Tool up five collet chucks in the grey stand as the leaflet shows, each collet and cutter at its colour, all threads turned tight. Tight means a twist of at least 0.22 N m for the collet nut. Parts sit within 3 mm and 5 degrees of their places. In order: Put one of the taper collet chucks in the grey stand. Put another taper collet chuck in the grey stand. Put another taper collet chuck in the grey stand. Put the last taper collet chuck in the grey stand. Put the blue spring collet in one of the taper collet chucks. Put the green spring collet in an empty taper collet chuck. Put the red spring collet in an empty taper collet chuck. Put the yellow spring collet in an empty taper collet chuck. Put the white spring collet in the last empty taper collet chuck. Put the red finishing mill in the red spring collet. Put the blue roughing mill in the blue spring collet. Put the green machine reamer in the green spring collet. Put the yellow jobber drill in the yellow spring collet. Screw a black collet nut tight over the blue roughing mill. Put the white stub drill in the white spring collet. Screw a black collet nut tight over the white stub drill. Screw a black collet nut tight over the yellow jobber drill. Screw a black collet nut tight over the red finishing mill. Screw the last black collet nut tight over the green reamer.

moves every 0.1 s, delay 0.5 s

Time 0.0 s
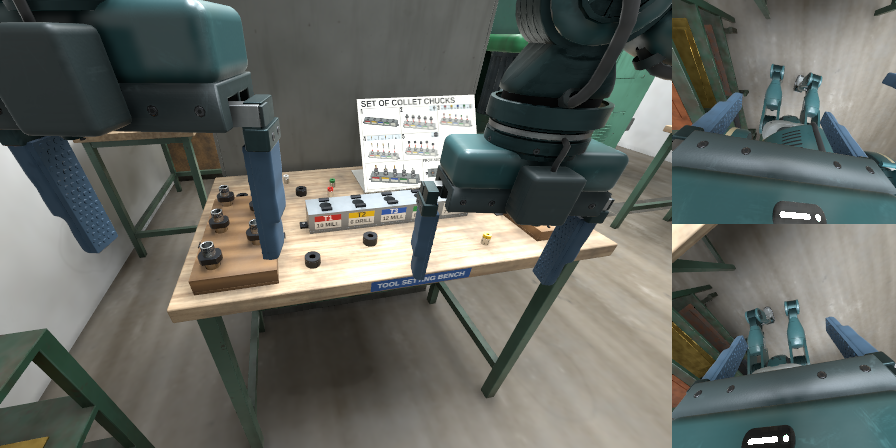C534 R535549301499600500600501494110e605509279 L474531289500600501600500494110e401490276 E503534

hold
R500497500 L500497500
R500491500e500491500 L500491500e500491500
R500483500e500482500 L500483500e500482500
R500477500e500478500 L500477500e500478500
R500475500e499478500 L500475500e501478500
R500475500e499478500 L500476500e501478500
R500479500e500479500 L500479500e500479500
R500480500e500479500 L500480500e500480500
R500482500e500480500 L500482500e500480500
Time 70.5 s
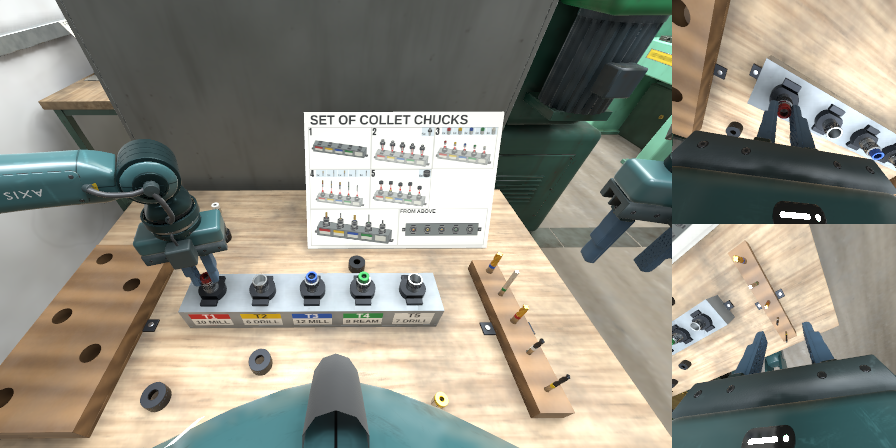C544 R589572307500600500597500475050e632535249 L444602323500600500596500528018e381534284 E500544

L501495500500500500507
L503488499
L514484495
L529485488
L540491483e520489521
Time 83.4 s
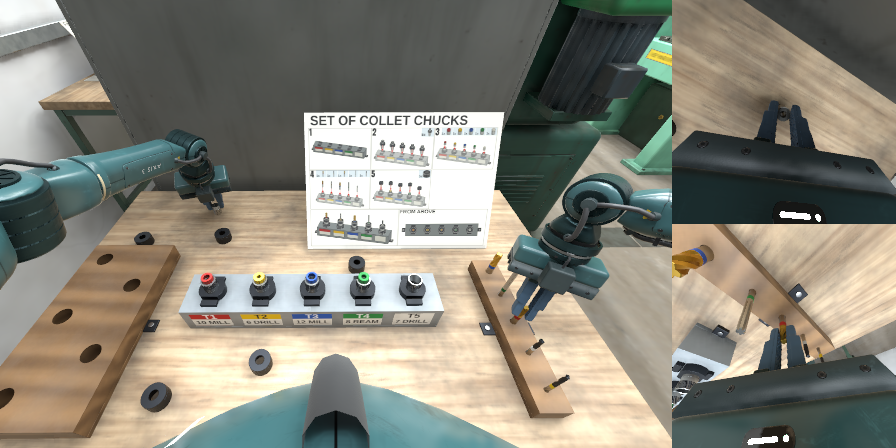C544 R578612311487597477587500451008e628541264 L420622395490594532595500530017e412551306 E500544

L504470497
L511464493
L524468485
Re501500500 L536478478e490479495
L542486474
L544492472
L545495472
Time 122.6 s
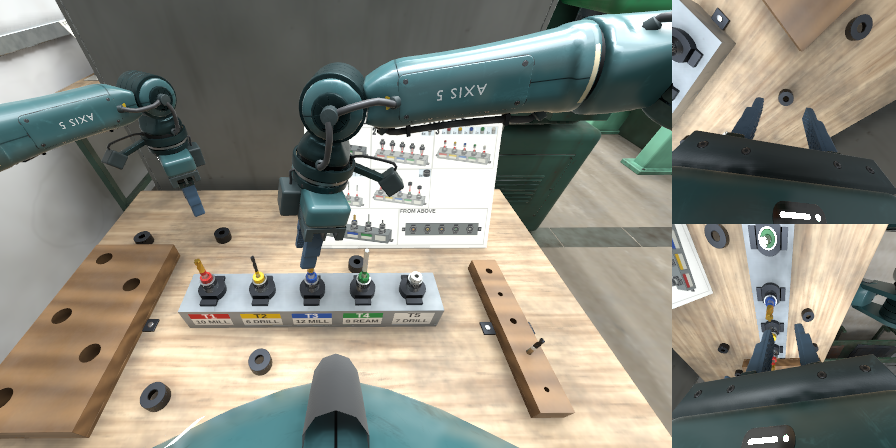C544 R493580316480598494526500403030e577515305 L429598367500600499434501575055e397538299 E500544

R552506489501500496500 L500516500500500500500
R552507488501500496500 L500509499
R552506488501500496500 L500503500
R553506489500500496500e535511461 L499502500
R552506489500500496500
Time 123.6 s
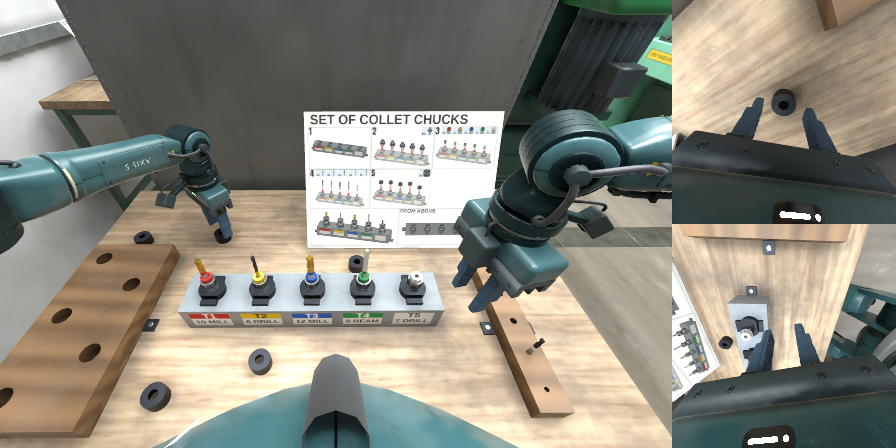C544 R551587303493600498525500403030e622522273 L431619370500600499425500566055e403548302 E500544

R523527495
R509524498
R502516500
R500508500
R500504500
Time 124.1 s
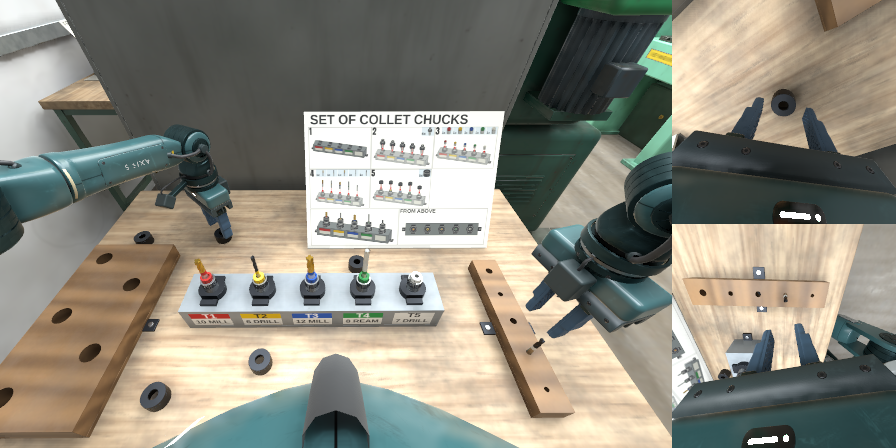C544 R576596298499600499525500403030e633536249 L431619370500600499425500566055e403548303 E500544

hold
hold
hold
R501504502 L500507499
R502509503 L500515499
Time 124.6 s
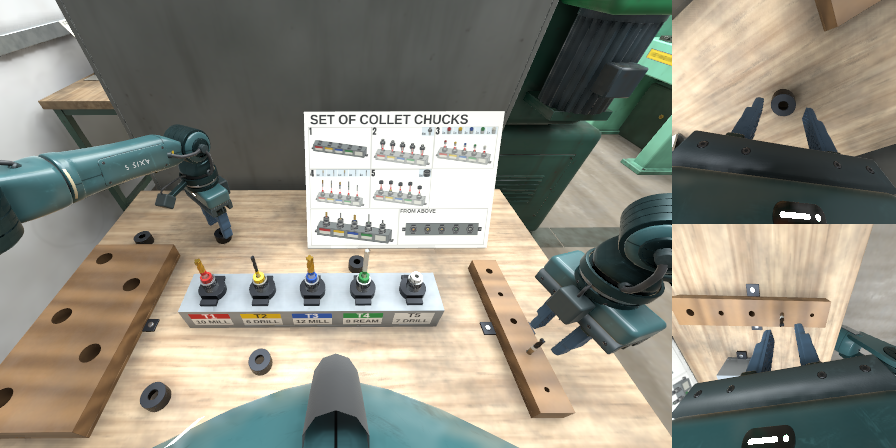C544 R578604297500600499525499403030e633538247 L431619370500600499425500566055e403548302 E500544

R502514502 L500517499
R501517501 L500514500500500500469
R501514500 L501508500
R501509500
R500504500
hold
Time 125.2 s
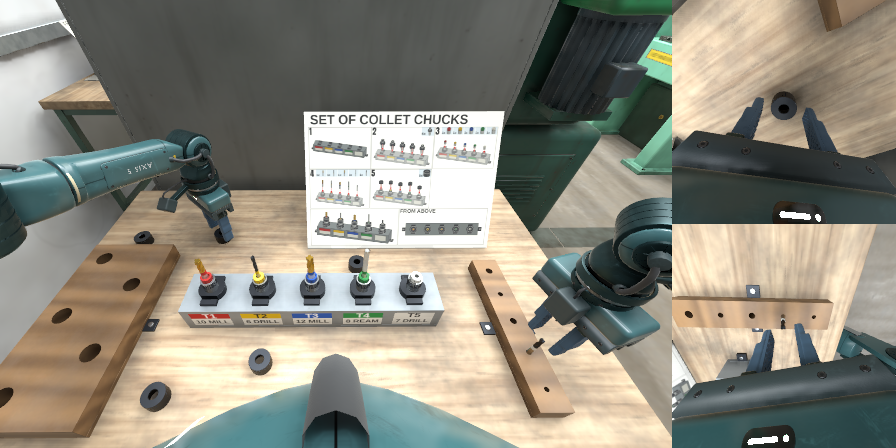C544 R579607298500600499525499403030e633538248 L431623370500600499425500566055e404551302 E500544

hold
R500500500501500500470
hold
R500500499500500500500
hold
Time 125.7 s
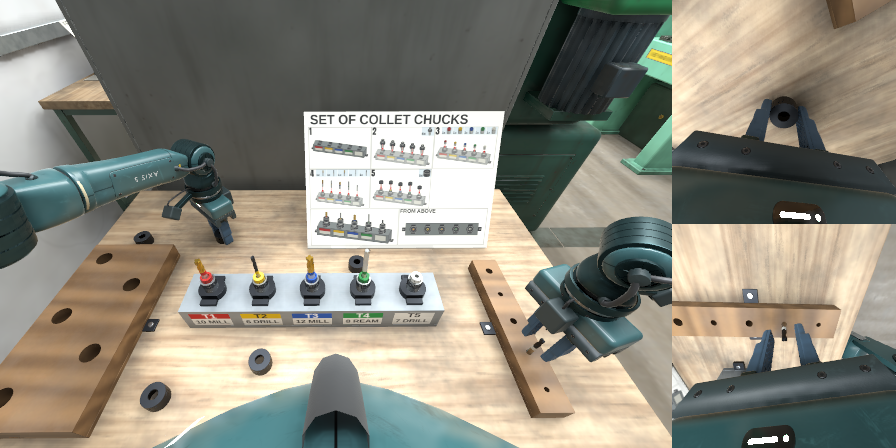C544 R579612298500600499525499403030e633538249 L432626370500600499425500566035e405552303 E500544

R500500500
hold
hold
hold
R500491500
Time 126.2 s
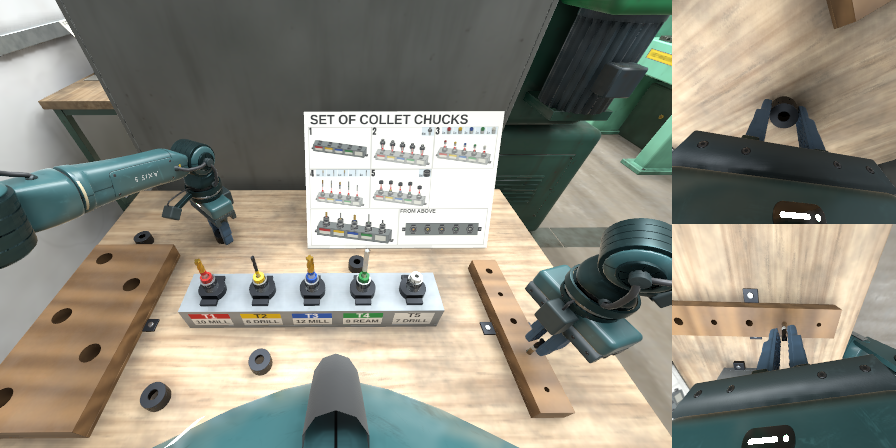C544 R579612298500600500525500403006e633539249 L432626370500600499425500566035e405552303 E500544

R500480500
R498467502
R493459504
R480462511
R467469518
R459479523e479472553
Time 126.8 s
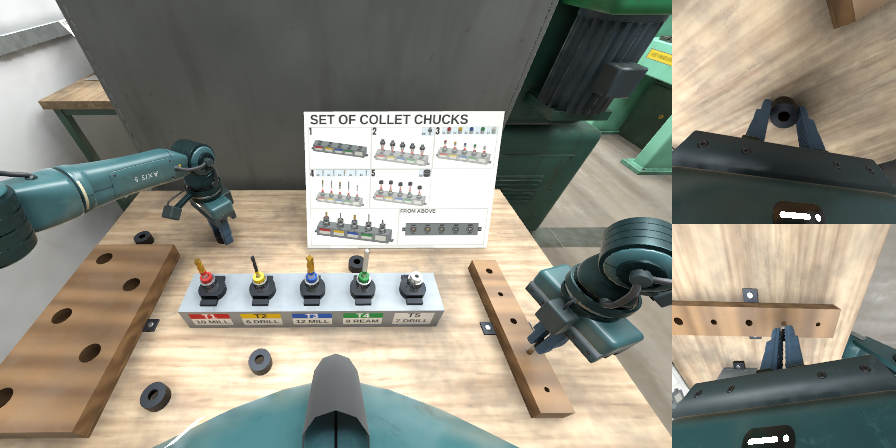C544 R579609298500600500525500403005e633538248 L431626370500600499425500566035e405552303 E500544

R455486525e474473553
R454488525e469476550
R454489525e465481546
R454491525e463484542
R456493524
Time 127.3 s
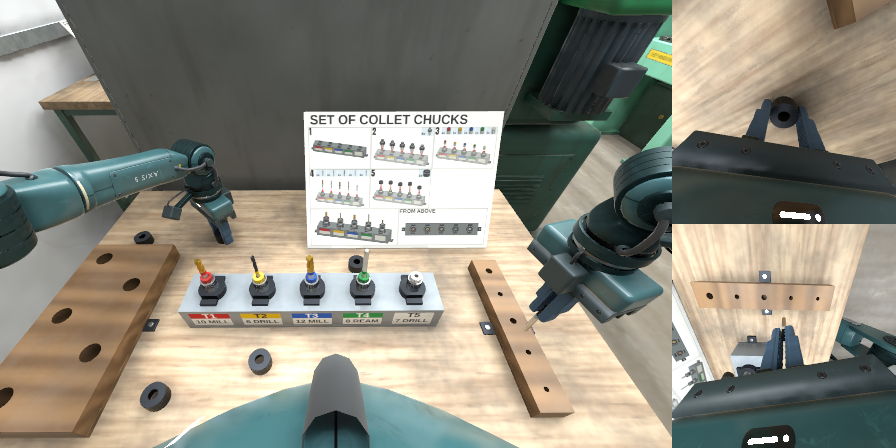C544 R568591304500600500525500403005e628529263 L432626370500600499425500566035e405552303 E500544

R464496520
R475500514
R487503507
R497505502
R500504500
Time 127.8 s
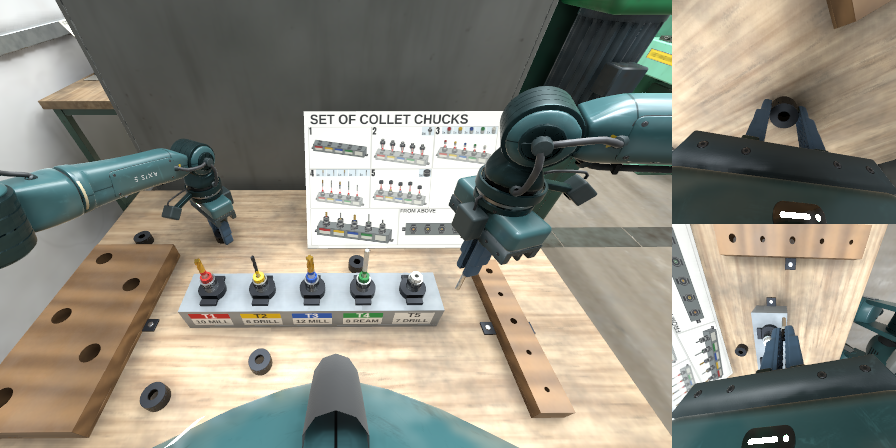C544 R543585317500600499525499403005e608519289 L432626370500600499425500566035e405552303 E500544

R500502500 L500500500
R500501500
hold
hold
R500503500
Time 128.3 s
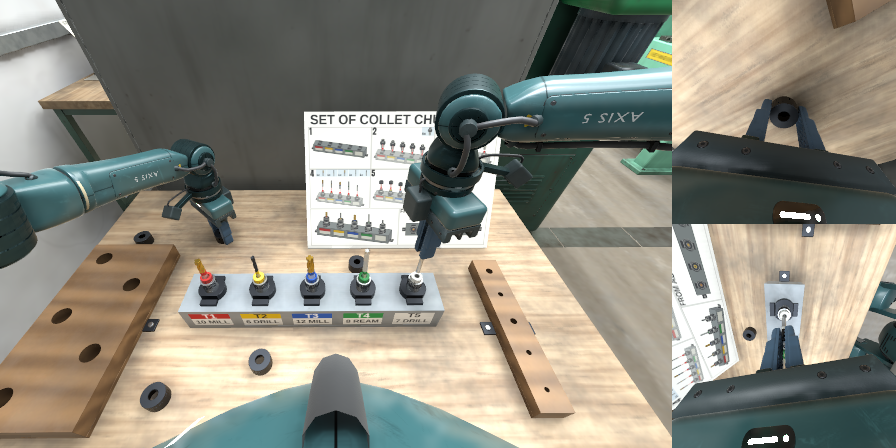C544 R534585323500600499525500403005e602519294 L432626370500600499425500566035e405552303 E500544

R500506500
R500509499
R500512499
R500514500
R500515500
R501512500
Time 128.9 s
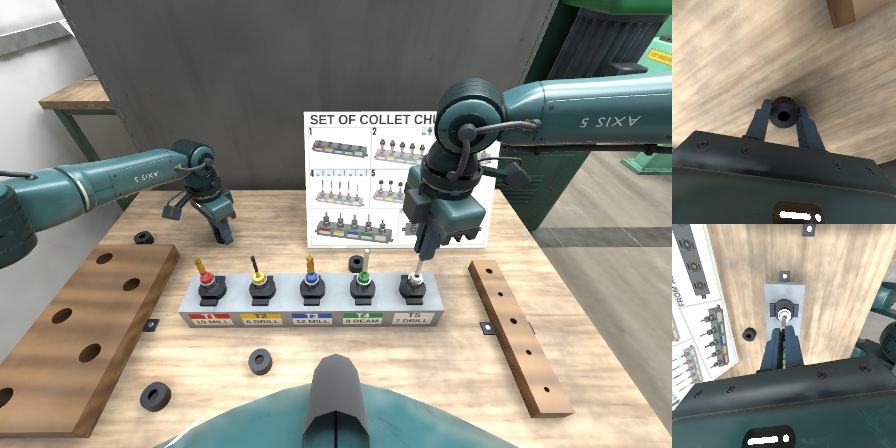C544 R533587323500600500525500403005e602520294 L431626370500600499425500566035e405552303 E500544

R501507500
R500503500
hold
hold
R500502500500500500513 L500491500
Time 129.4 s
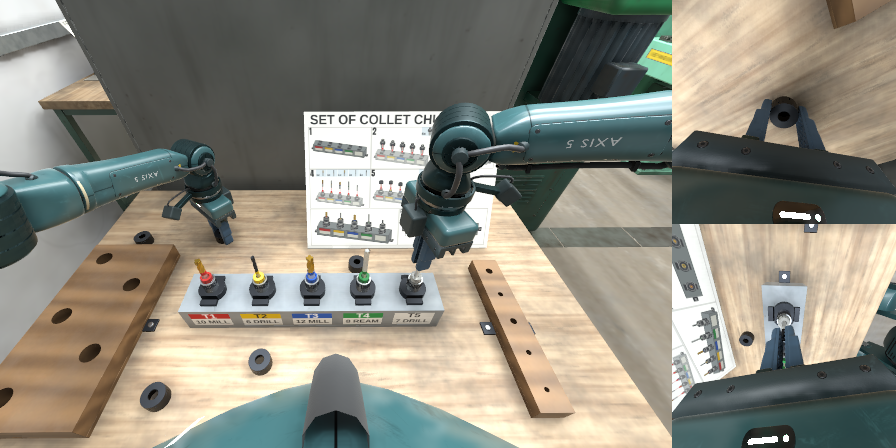C544 R533594322500600499525500403005e602523296 L431626370500600499425500566035e405552303 E500544

L500481500
L500467501
L501456499500499500500
L508454494500493500500
R500498500500500501537 L516460487500485500500
R500492500500499500500 L526469479500477500500
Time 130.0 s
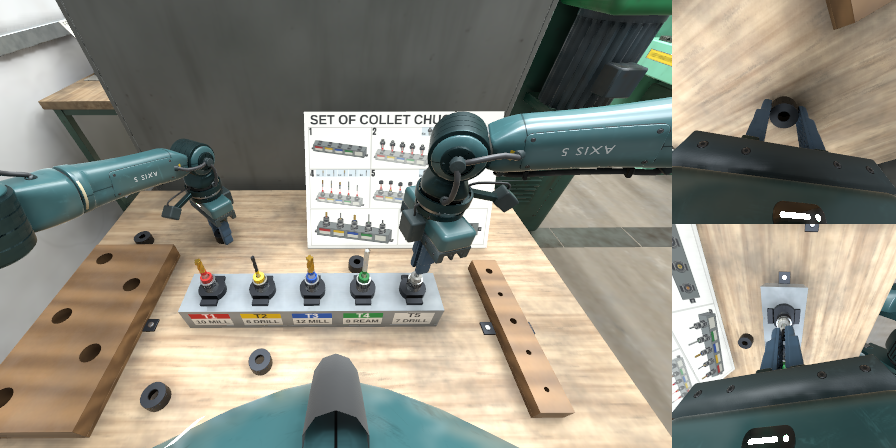C544 R534595322500600500525500403012e602523296 L431623370500600499425500566035e404550302 E500544

R501485501500497500500e500490497 L534476473500470500500e495484496
R504476503500488500500 L537482469499466500500
R509471506500477500500 L538485469499465500500
R512474509500467500500 L539487469500464500500
R514481510500462500500 L539487469500464500500
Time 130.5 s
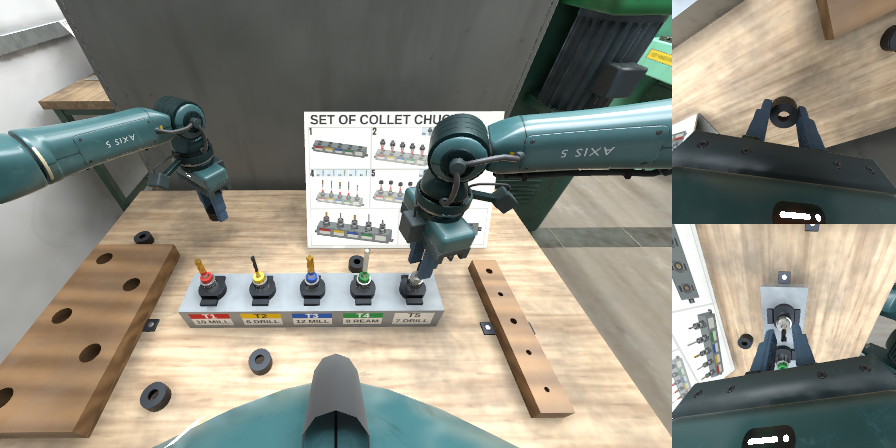C544 R534594322499600500525500403032e602523295 L436602366500600500416500554035e399540300 E500544

R514487510500460499500 L539486469499464500500
R513491509500461499500 L539486469499464500500
R512494508500466499500e504500496 L539487468500464500500e516487508
R509498507500474500500 L538487469500464500500
R505502504500484500500 L537488469500465500500
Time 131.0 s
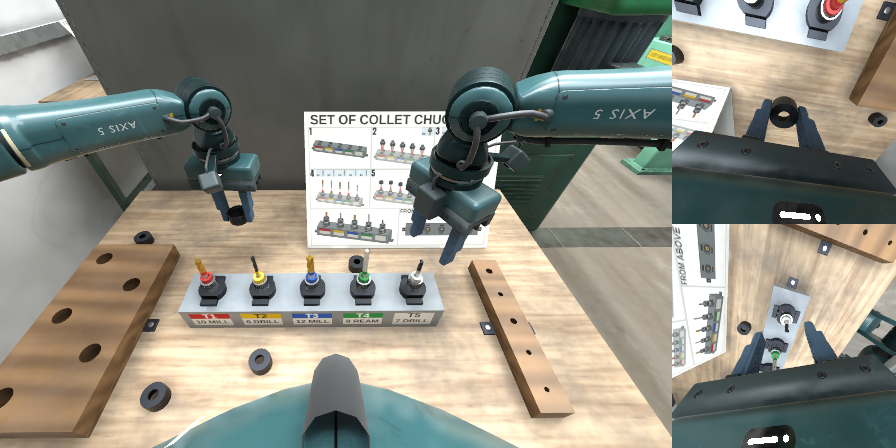C544 R539580326499600500567500426055e605519291 L459592347500600501401500485035e400534301 E500544

R503506502500493500500 L535490471499468500500
R501505500 L527495478499475500500
L519499485500482500500
L509503493500490499500
L503504498
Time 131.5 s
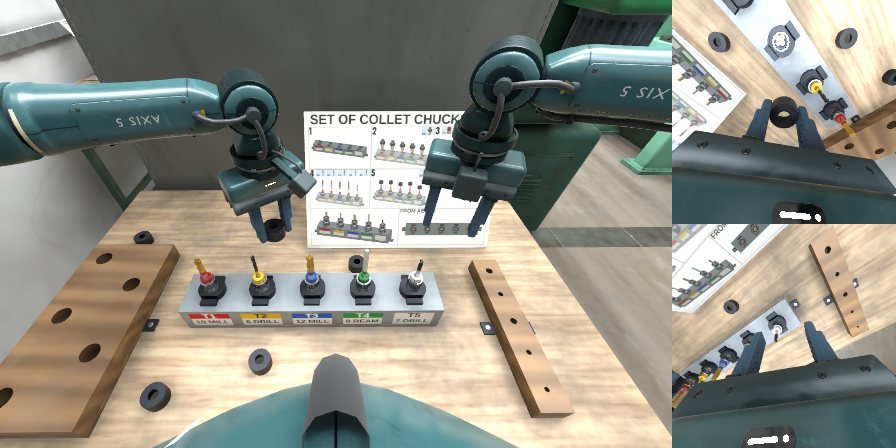C544 R544578330500600500595500470055e608521290 L478585332499600501427500431035e409528305 E500544

L500504500
hold
hold
hold
L500504500
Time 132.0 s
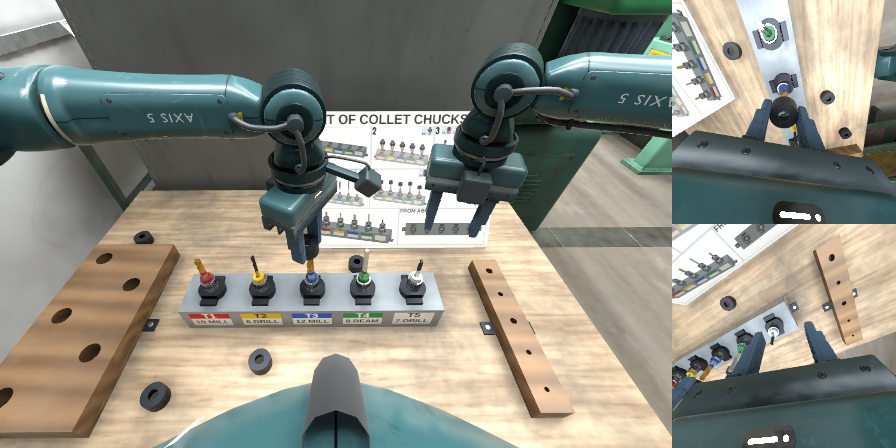C544 R544579330500600500596500473055e608521290 L488584323500600500455500411035e415526307 E500544

L500508500
L500514500
L500518500
L500521500
L500522500
L500522500
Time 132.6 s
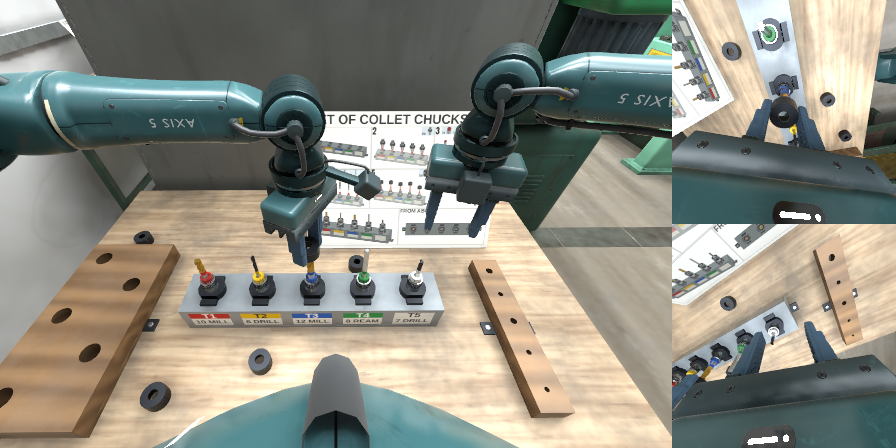C544 R544579330500600500596500473055e608521290 L488586323500600500455500411035e415527307 E500544

L500521500
L501515499
L500509500
hold
hold
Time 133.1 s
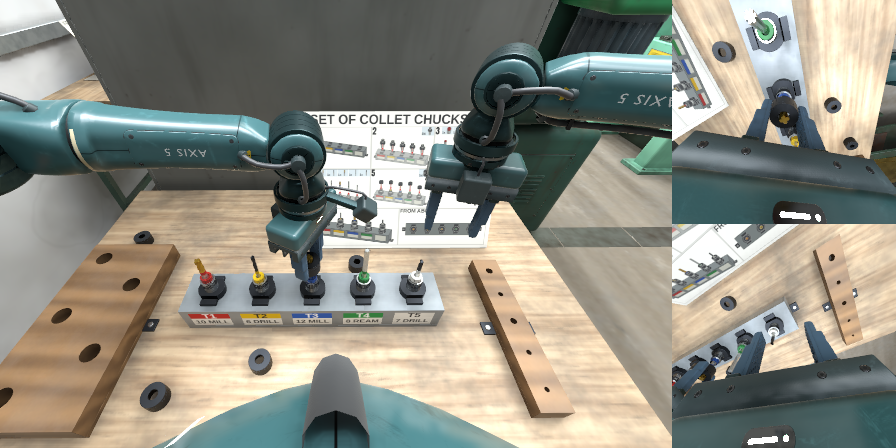C544 R544579330500600500596500473055e608521290 L488597323500600500455500411035e415533308 E500544

hold
L500501500500521500500
L500501500500543500500e500498500
L500501500500551499500
L500501501500553500500
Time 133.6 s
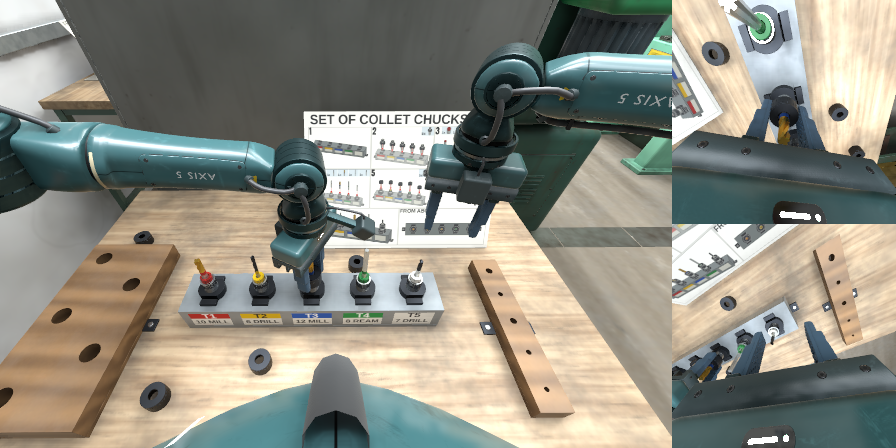C544 R544579330500600500596500473055e608521290 L489603323500600500455500411034e416536309 E500544

L500501501500552500500
R500500501 L500501501500551499500
L500501501500551499500
L501501500500552500500
L501501500500552499500e500498500
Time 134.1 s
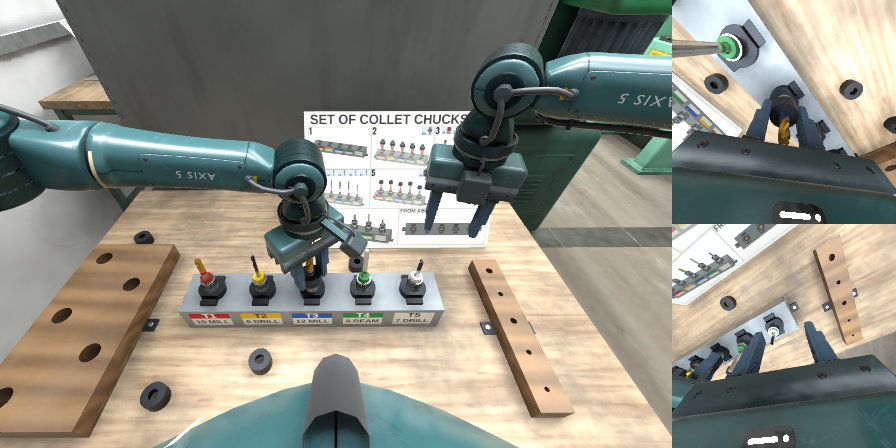C544 R544579330500600500596500473055e608521290 L489603323500600500412500453034e416535309 E500544

L501501500500552499500
L501501500500552499500
L501501500500552499500
L501501500500552499500
L501501500500551499500
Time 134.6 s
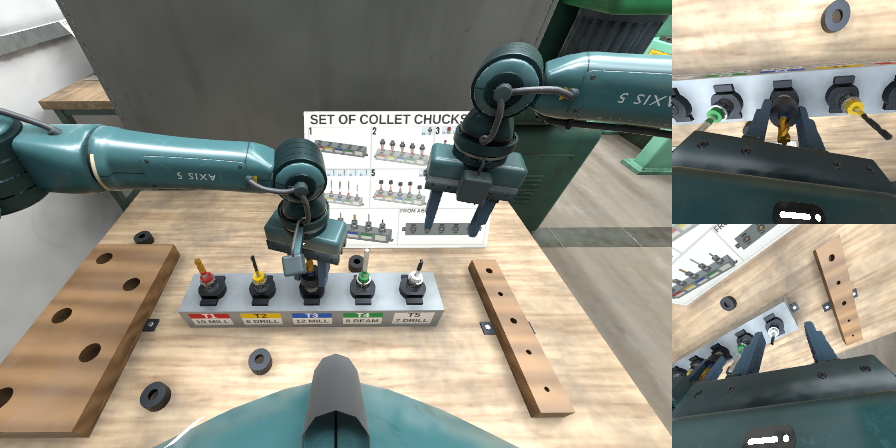C544 R544579330500600500596500473055e608521290 L489603323500600500412500547034e416536309 E500544

L501501500500552499500
L501501499500552499500
L501501499500552499500
L501501499500552499500e500500500
L500501499500552499500
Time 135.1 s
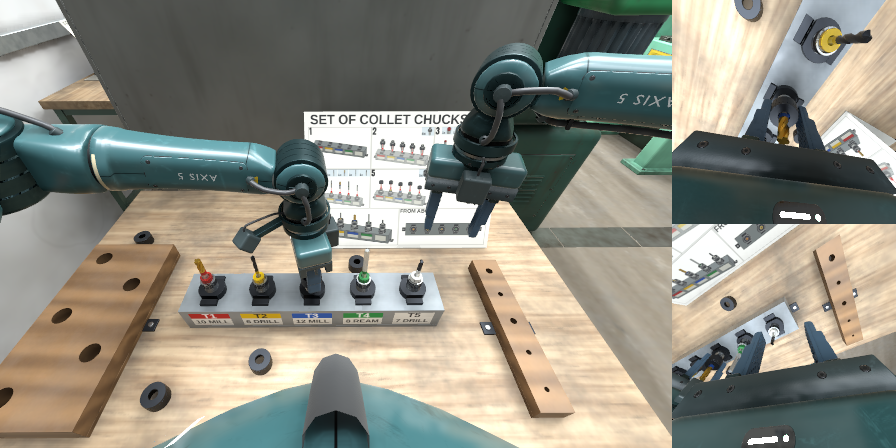C544 R544579330500600500596500473055e608521290 L489603323500600500490500600034e416537309 E500544

L500501499499552499500
L500501499499552499500
L500501499500552499500
L500501499499551499500
L500501499499551499500
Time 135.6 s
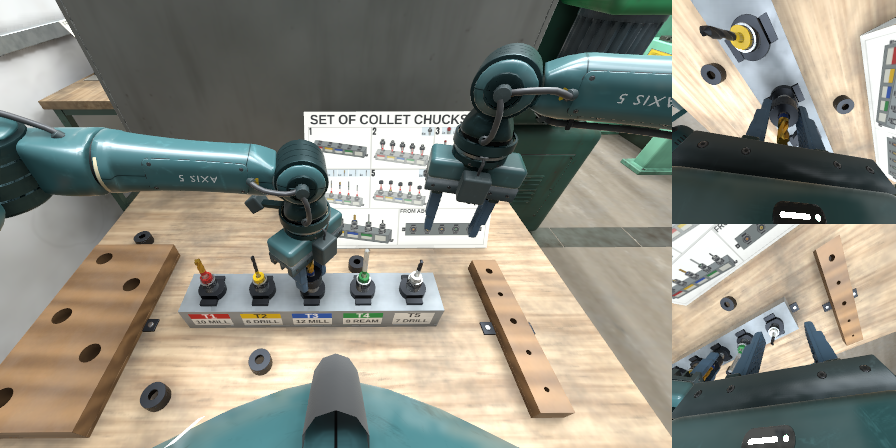C544 R544580330500600500596500473055e608521290 L489604323499600501577500563034e416537309 E500544

L500501499500552499500e498498499
L499501499500552499500
L499501499499552500500
L499501500499549500512
L499501499499530500500
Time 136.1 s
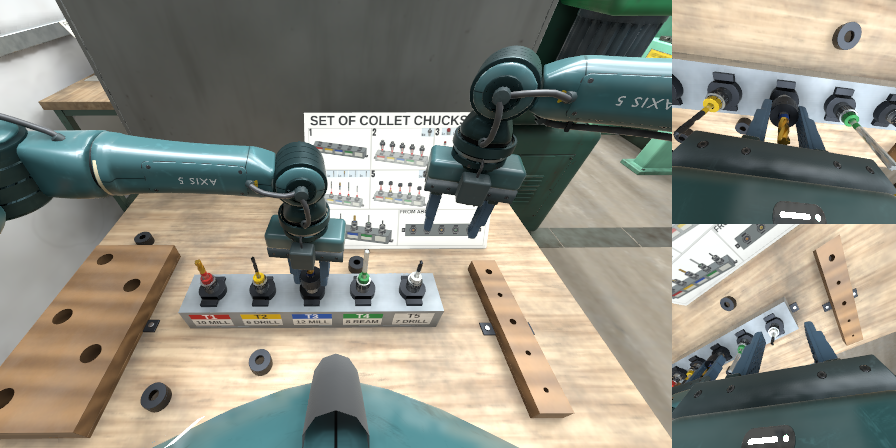C544 R544580330500600500596500473055e608521290 L489604323500600500596500472034e416538309 E500544

L499501499500510500500
L500500500500502500500
hold
hold
L500500500500476500500
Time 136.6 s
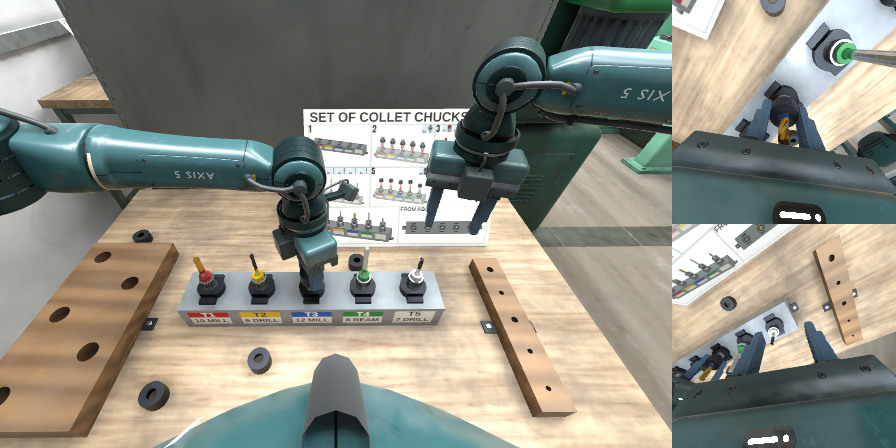C544 R544578330500600500596500473055e608521290 L489602323500600500535500406039e415537308 E500544

L500500500500453500500
L500500500500446500500
L501500500499445500500
L501500500499445501500e503497501
L500500500499445501500
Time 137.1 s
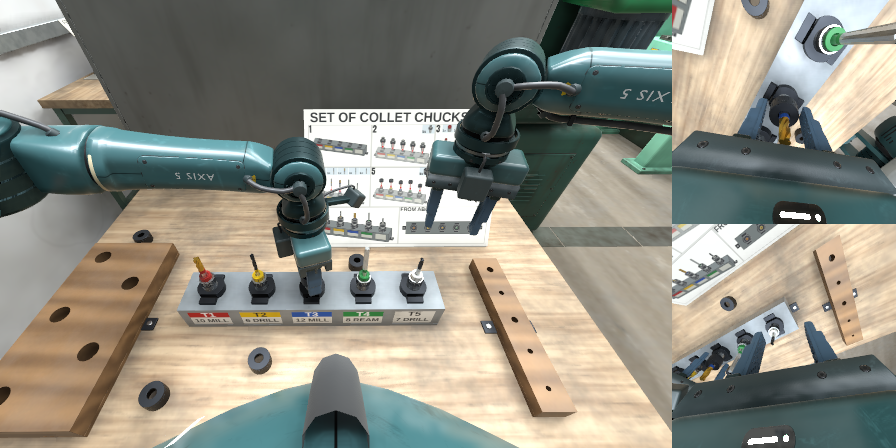C544 R544578330500600500596500473055e608521290 L488602323500600500536500407046e415537308 E500544

L500499500500444500500
L500500500500445500500
L500500500500445501500
L501500501500445501500e500496500
L501500501500445500500
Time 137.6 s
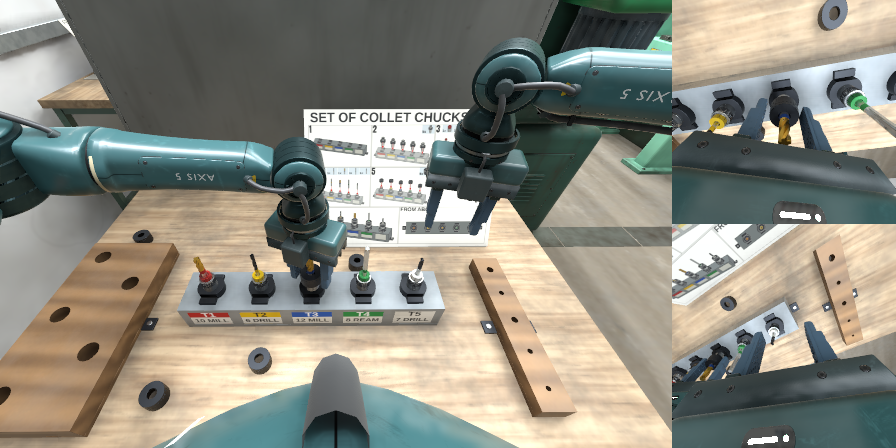C544 R544578330500600500596500473055e608521290 L489603323500600500598500482046e416537308 E500544

L500499500500445500500
L500499500499445500500
L500500500499445500500
L500500500500445501500
L500500500500445501500e500496500
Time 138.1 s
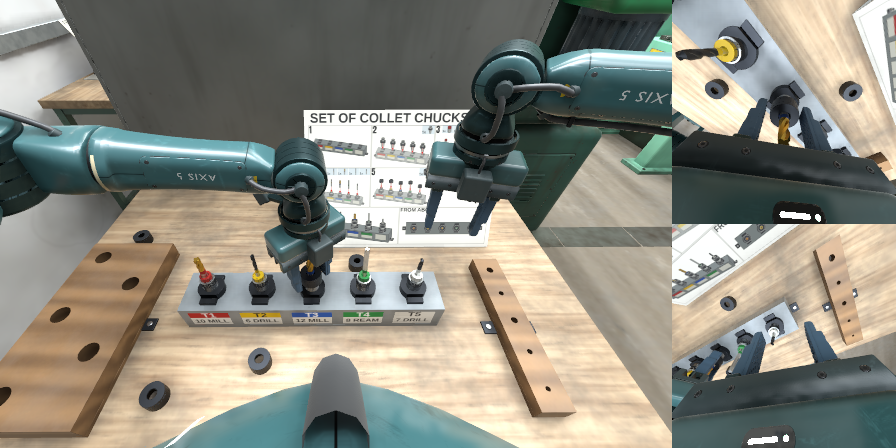C544 R544578330500600500596500473055e608521290 L489602323500600500565500576046e416536309 E500544

L500500500500445500500
L500500500500445500500
L500500500499445500500
L500500500499445501500e500497500
L499500500500445501500
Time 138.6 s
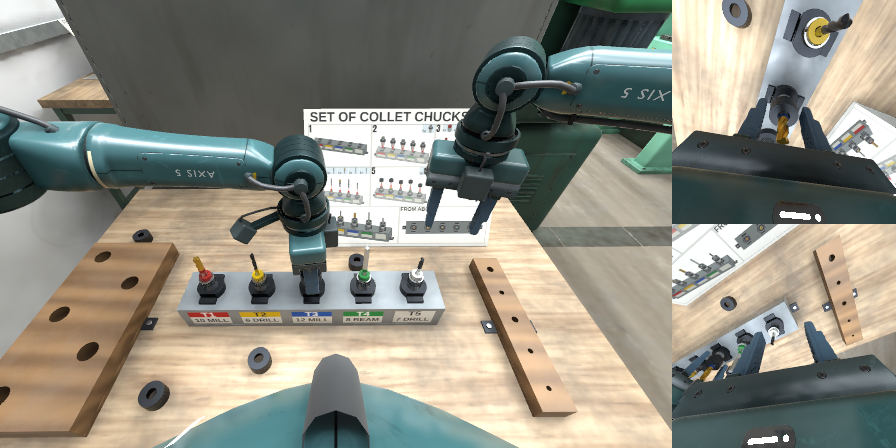C544 R544578330500600500596500473055e608521290 L489602323500600500467500594046e416535309 E500544

L500500500500445501500
L500500500500445500500
L500500500500445500500e501497500
L500500500499445501500
L500499500499445501500
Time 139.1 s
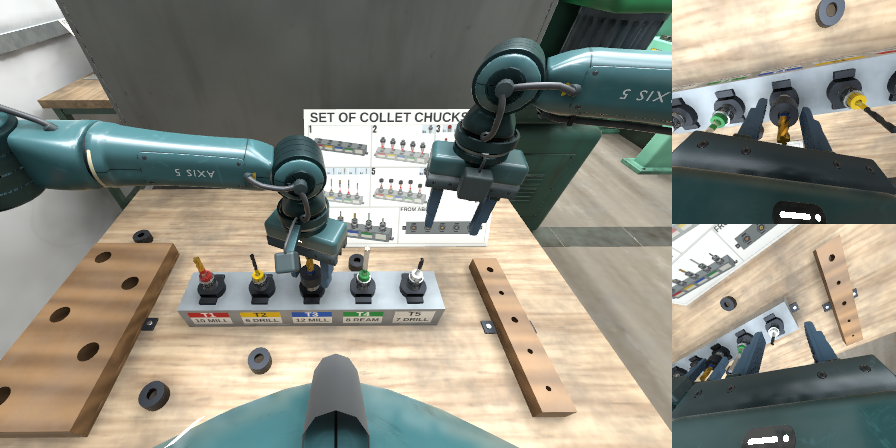C544 R544578330500600500596500473055e608521290 L489602323500600500402500518046e416534308 E500544

L500500500500445500500
L500500500500449500478
L500500500500469500500
hold
L500500500500502500500
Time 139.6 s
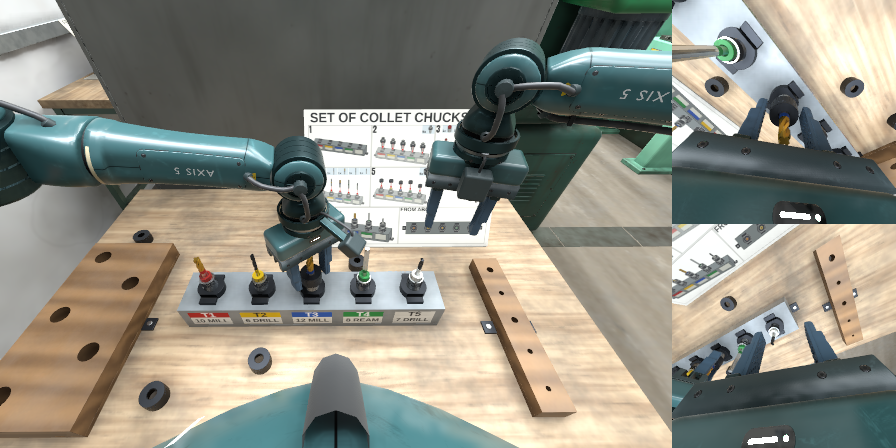C544 R544578330500600500596500473055e608521290 L489602323500600500434500424046e416534309 E500544

L500500500500510500500e501497500
L500500500500527500500
L500500500500545500500
L500500500500553500500
L500500500500555500500
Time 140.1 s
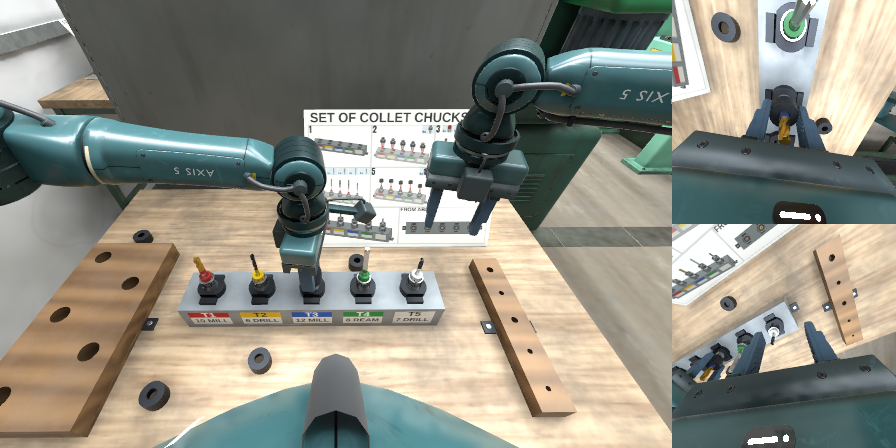C544 R544578330500600500596500473055e608521290 L489602323501600500486500401035e416534308 E500544

L500500500500555499500
L500500500500554499500
L500500500500554499500e500500500
L500500500501555499500
L500500500501555499500
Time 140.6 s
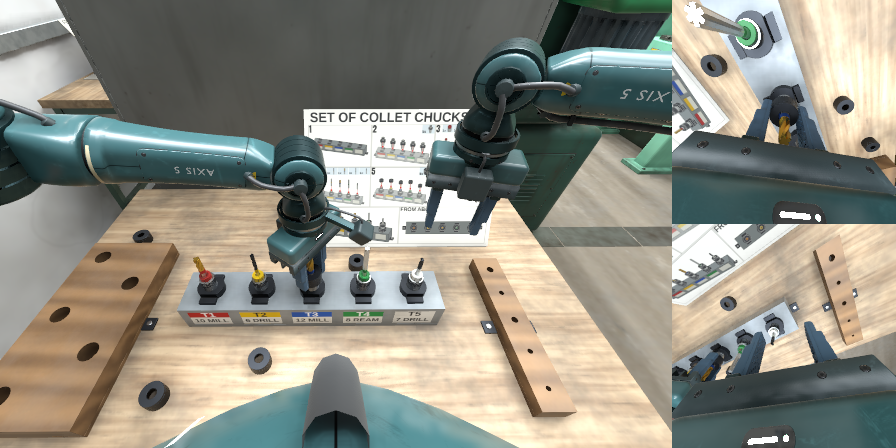C544 R544578330500600500596500473055e608521290 L489602323500600500426500433035e416534308 E500544

L500500500500554499500
L500500500500554499500
L500500500500554499500
L500500500500554499500e501498500
L500500500500555499500
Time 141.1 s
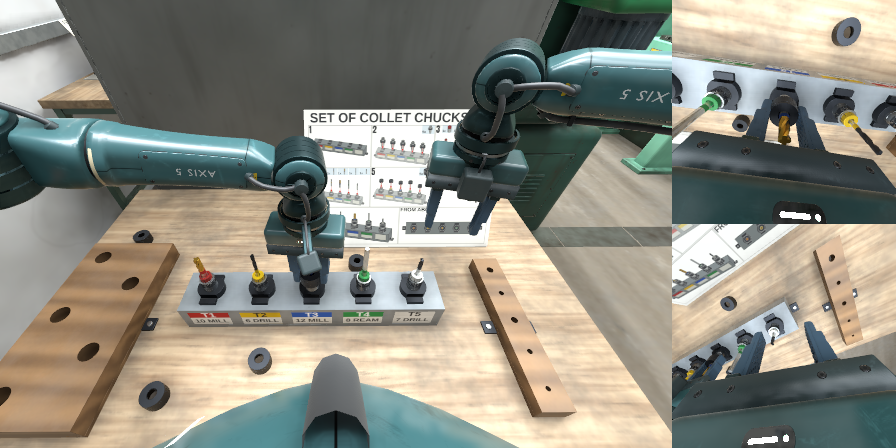C544 R544578330500600500596500473055e608521290 L489602323500600500404500529035e416535309 E500544

L500500500500555499500
L500500500500554499500
L500500500500554500500
L500500500500555500500
L500500500500555499500
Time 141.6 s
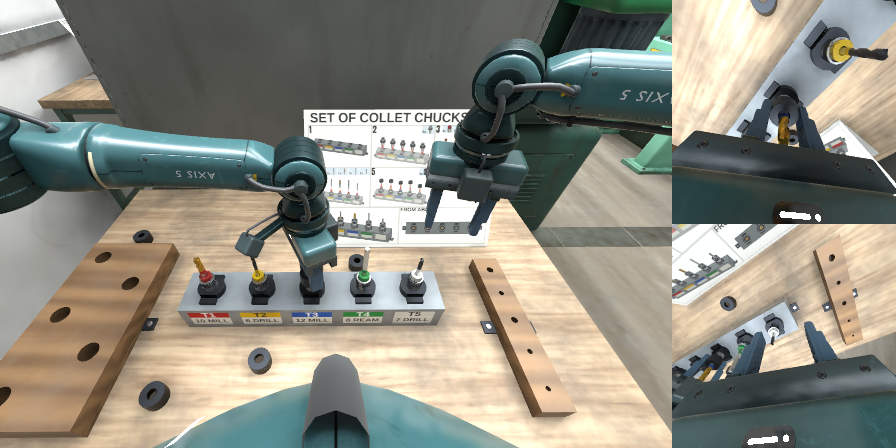C544 R544578330500600500596500473055e608521290 L489602323500600500475500597034e416535308 E500544

L500500500500554499500
L500500500500555500500e500497500
L500500500500555500500
L500500500500554499500
L500500500500554499500
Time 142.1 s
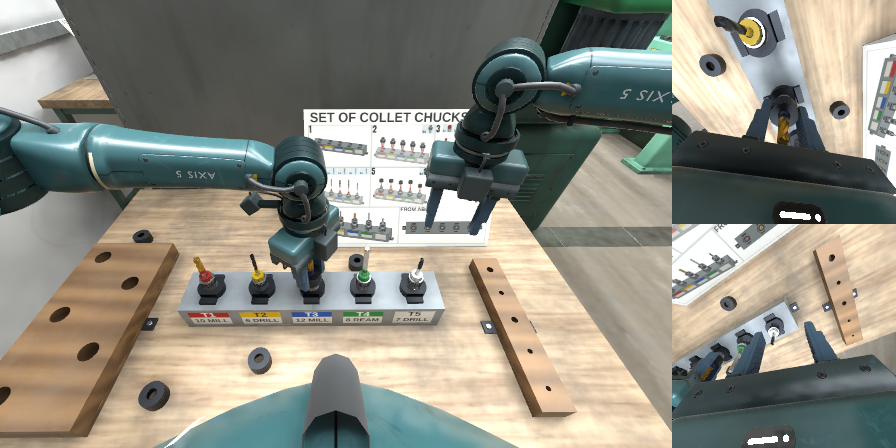C544 R544578330500600500596500473055e608521290 L489602323500600500570500571034e415537308 E500544

L500500500500555499500
L500500500500555500500
L500500500500554499500
L500500500500551499512e501497500
L500500500500532499500
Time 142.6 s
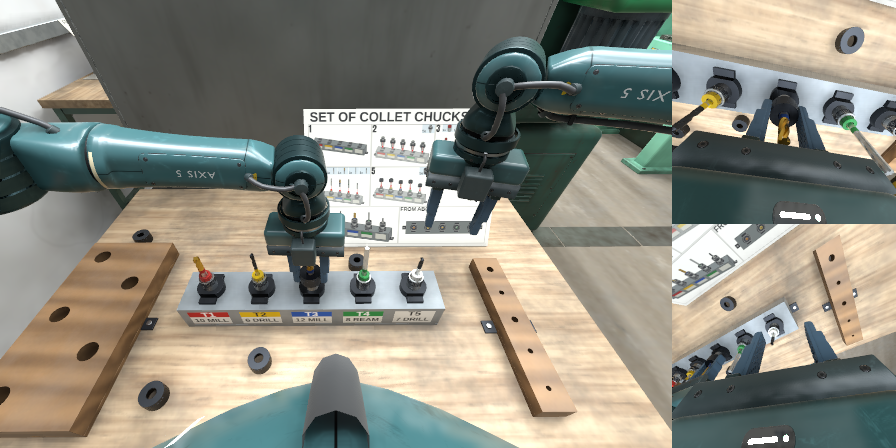C544 R544578330500600500596500473055e608521290 L489602323500600500597500477034e416537308 E500544

L500500500500511500500
hold
hold
hold
L500500500500477500500
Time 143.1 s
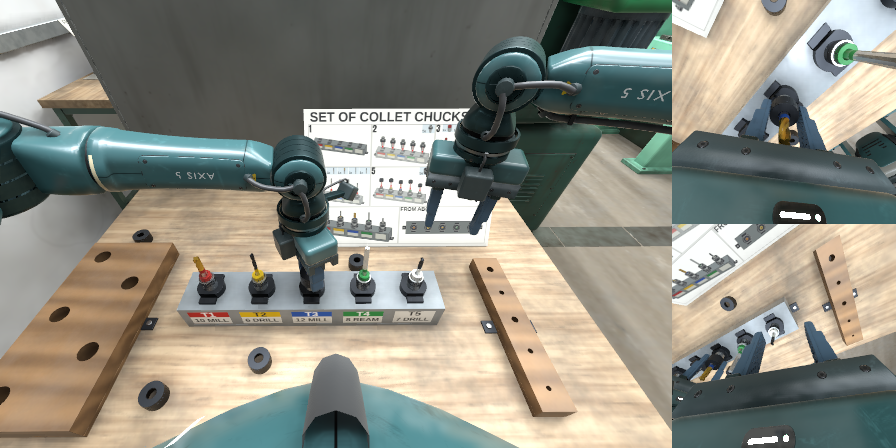C544 R544578330500600500596500473055e608521290 L489601323500600500533500406046e415536308 E500544

L500500500500454500500
L500500500500446500500
L500500500500445501500
L500500500499444501500
L500500500499445500500
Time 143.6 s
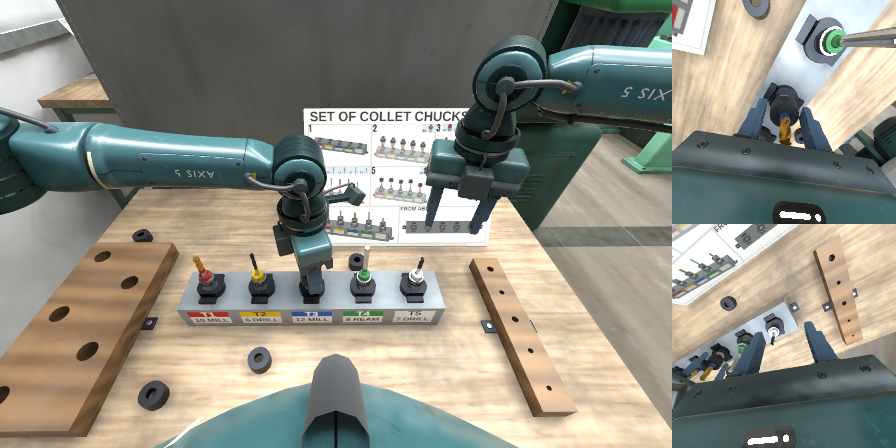C544 R544578330500600500596500473055e608521290 L489602323500600500545500411046e415536308 E500544

L500500500500445500500e500498500
L500500500500445500500
L500500500500445501500
L500500500499445501500
L501500500500445500500e501496500
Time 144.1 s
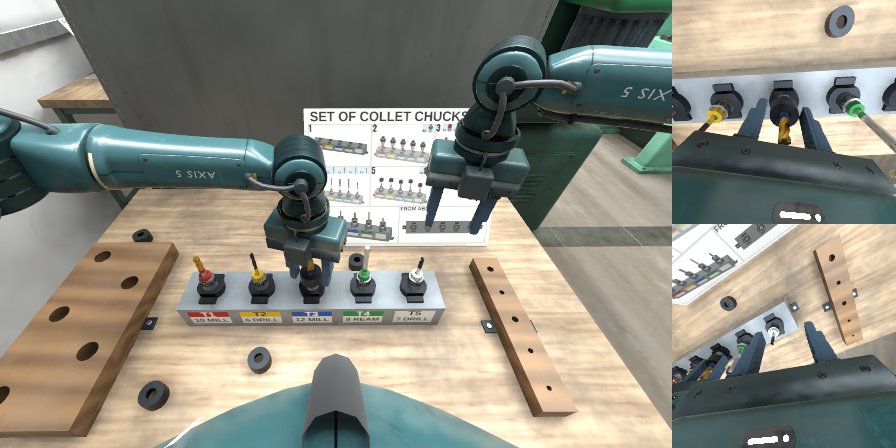C544 R544578330500600500596500473055e608521290 L489602323500600499600500493046e415537308 E500544

L500500500500444500500
L500499500500445500500
L500500500500445500500
L500501500499445501500
L500500500499445501500
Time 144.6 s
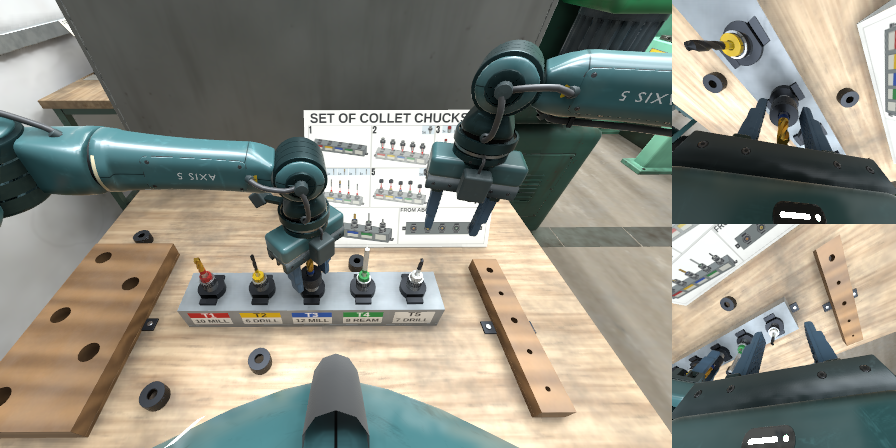C544 R544578330500600500596500473055e608521290 L489602323500600500556500583046e416536308 E500544

L500500500500445500500e501496500
L500500500500445500500
L500500500500444500500
L500500500500444501500
L500500500499445501500
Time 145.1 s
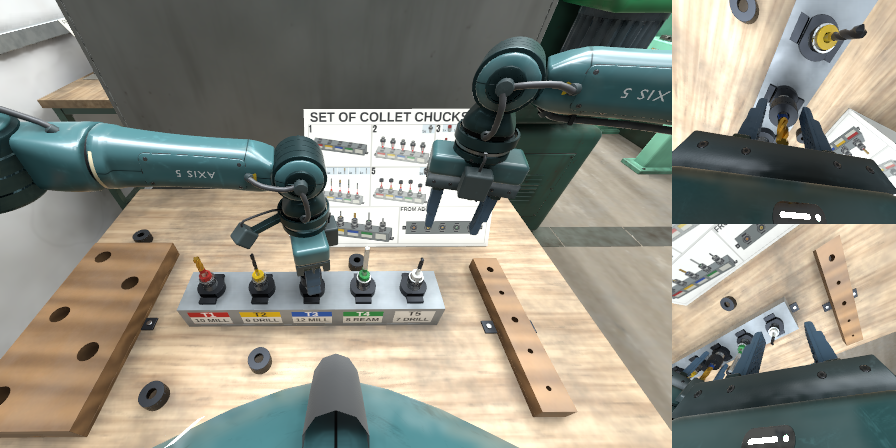C544 R544578330500600500596500473055e608521290 L489602323500600499457500590046e416536309 E500544

L500500500499445500500
L500500500500445500500e501497500
L500500500500445501500
L500500499499445501500
L500500500499445500500
